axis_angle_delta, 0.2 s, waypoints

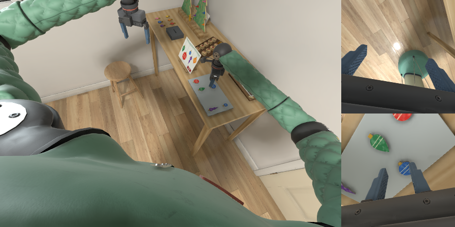R 771 20 68, 0 0 -100, 99 12 0, 40. L 676 433 308, 0 0 -100, 0 -100 0, 110. Base. Head 22 60. Camera 126 30 721, 46 19 -87, 38 -93 0

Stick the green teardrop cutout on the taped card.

right position: -3.7 4.6 -0.8; rotation: 0.01 0.01 1.00 32.9
left position: 0.1 0.0 0.0; rotation: 0.35 -0.87 -0.35 0.1
base: 0.0 0.0 0.0
head: -0.1 -0.1
